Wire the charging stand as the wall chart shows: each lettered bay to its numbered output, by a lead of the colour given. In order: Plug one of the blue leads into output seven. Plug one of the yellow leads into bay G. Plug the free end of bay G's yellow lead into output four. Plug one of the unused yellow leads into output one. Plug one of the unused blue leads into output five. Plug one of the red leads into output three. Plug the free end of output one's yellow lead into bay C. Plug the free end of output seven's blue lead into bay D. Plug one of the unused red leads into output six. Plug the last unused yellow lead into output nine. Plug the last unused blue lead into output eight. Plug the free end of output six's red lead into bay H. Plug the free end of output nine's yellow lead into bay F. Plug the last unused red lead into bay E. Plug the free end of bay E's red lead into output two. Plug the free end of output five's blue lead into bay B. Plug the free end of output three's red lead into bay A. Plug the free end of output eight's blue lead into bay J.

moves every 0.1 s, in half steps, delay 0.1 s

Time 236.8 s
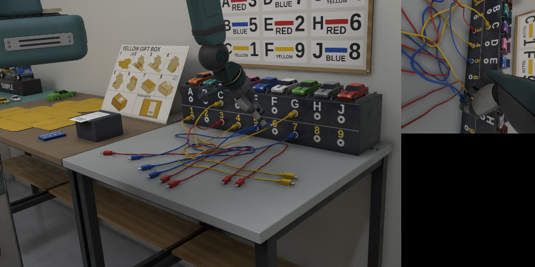C516 R536578537556578473516522596000t515536624i516558626m506545563e486444509

R457480565477458498500i502486495
R457486565478458497500
R455492564479458495500
R454496565479458495500t502516495i503484494
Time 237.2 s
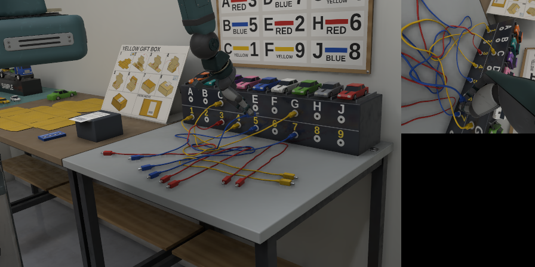C516 R528574548564574478491535593000t515536624i516557626m506545563e479439516

R454498565479456495500t502514496i503485495
R454500565481456496500t502517494i503483493
R456502567481458496500t503519493i503480492
R457502568481458496500t503522491i503477490
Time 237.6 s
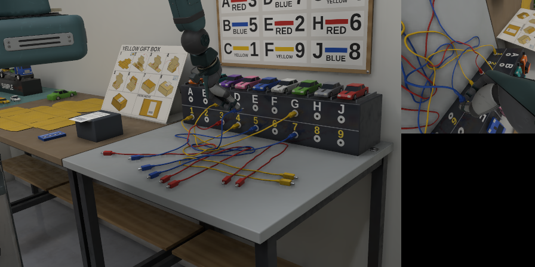C516 R519573563573568491463551578000t515536624i517557626m506545563e472439523

R463504570482458495500t504524490i503475489
R478508566486464495500t504526489i501473487
R496512561491474496500t506526489
R511512547494488498500
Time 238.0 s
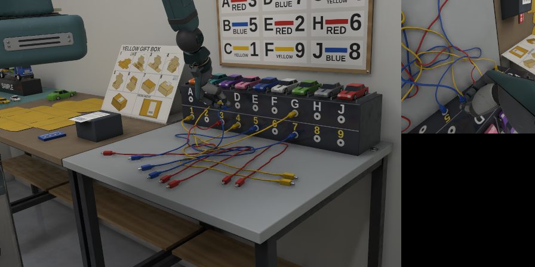C516 R513574577576565503446560559000t514537624i516557626m506545563e467442529

R516512533
R512506518500500500500
Rt504519493i503480492
R500500500t503512496i502487495
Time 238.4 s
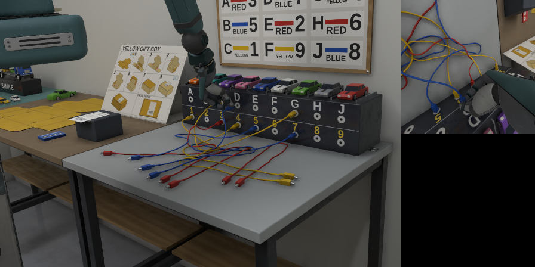C516 R516576583576565505444561556000t515537624i516557626m506545563e467447531

hold
hold
hold
R507500505496498502500
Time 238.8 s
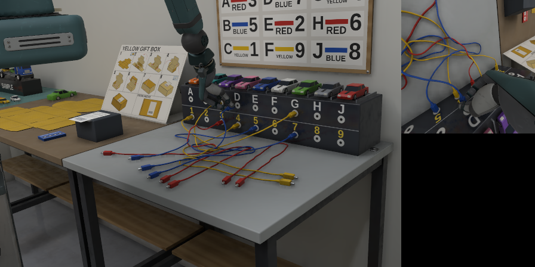C516 R516576583576565505444561556000t517537624i516558626m506545563e467447531

R512498511489496505500
R514498512
R510498510496498502500
R507498507497498500500
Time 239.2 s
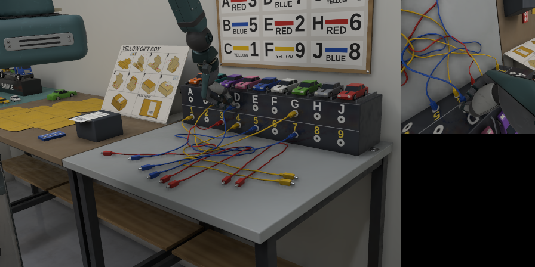C516 R518576585574567503442563552000t517537624i516558626m506545563e467449531

R507498507
hold
Rt500515495i502483494
Rt500518494i503481493
